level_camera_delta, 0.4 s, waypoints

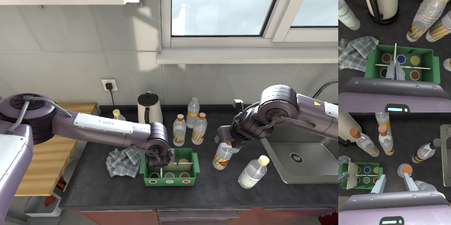R 216 484 354, -4 90 42, 99 0 10, 50. L -35 605 352, 0 87 50, 100 0 1, 3. Base. Head 0 44. Camera 1527, 0 69 72, 100 0 0

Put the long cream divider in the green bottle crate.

R500500500500500500500 L500538500500500500497 B500500500 E500500
